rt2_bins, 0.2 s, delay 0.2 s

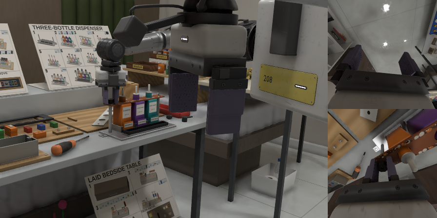R 401 -510 126, 0 0 -100, -100 -1 0, 23. L 506 347 294, 0 0 -100, 0 -100 0, 94. Base. Camera 719 740 400, -37 -90 -23, -93 38 4

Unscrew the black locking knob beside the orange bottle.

0 128 128 128 128 128 216 254 128 128 128 128 128 128 0 128 128 128
